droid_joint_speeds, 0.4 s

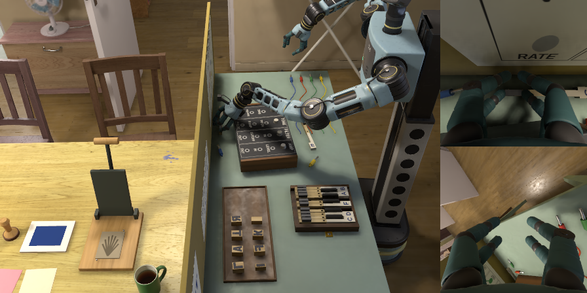R joints 65 104 -76 136 64 -62 -111, 400 -397 131, 44 -11 -89, -78 44 -44, 42, tips 19 -29 131, 19 29 131, -19 29 131, -19 -29 131. L joints 62 12 -70 58 28 -61 146, 700 96 42, 64 5 -77, 8 -100 0, 9, tips 19 14 129, 19 -11 128, -19 -21 131, -19 21 131. Torso joints 678. Base. Camera 464 1571 1264, 12 -73 -67, -99 -12 -4

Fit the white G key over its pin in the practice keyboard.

[0.00, 0.00, 0.00, 0.00, 0.00, 0.00, 0.00, 0.63, 0.000, 0.000, 0.000, 0.000, 0.000, 0.000, 0.000, 0.000, 0.000, 0.000, 0.000, 0.000, 0.01, 0.03, 0.01, 0.08, 0.01, -0.06, 0.00, 0.97, 0.000, 0.000, 0.000, 0.000, 0.000, 0.000, 0.000, 0.000, 0.000, 0.000, 0.000, 0.000, 0.000, 0.000, 0.000, 0.000]
